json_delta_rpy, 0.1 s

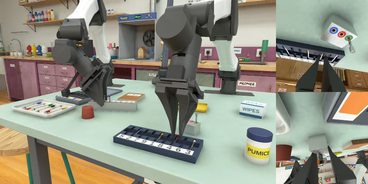R 431 -121 23, -10 69 -71, -99 -15 -1, 30. L 598 152 28, 47 -7 -88, 16 99 0, 13. Camera 997 200 205, -92 -32 -23, -32 95 -1

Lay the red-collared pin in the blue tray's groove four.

{"right": {"grip": 0.26}, "left": {"position": {"x": -2.6, "y": -0.6, "z": 1.4}, "rotation": {"roll": -0.3, "pitch": 0.5, "yaw": 0.2}, "grip": 0.28}}
